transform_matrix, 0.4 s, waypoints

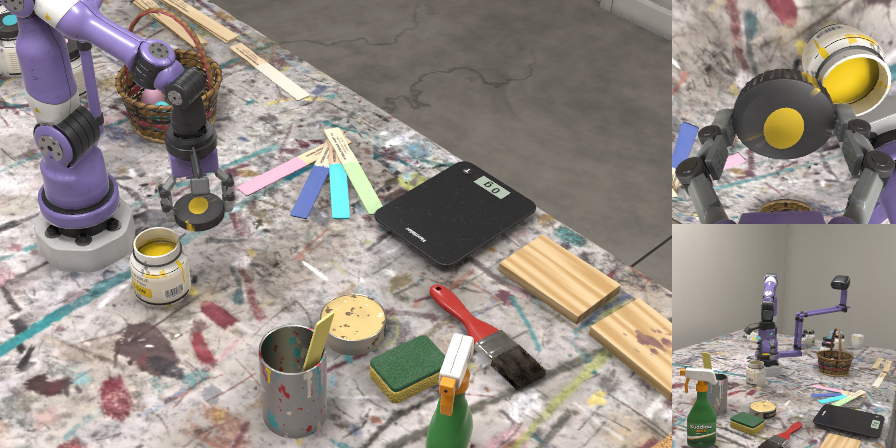R 200 -84 144, 1 0 -100, -95 -32 -1, 69. Camera 461 -1284 1173, -4 75 -66, 100 6 0
matrix: 0.320 -0.947 0.008 0.200 -0.947 -0.320 0.000 -0.084 0.002 -0.008 -1.000 0.144; gripper: 0.069

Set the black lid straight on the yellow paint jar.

matrix: 0.614 -0.789 -0.001 0.142 -0.789 -0.614 0.002 -0.101 -0.002 0.000 -1.000 0.141; gripper: 0.060
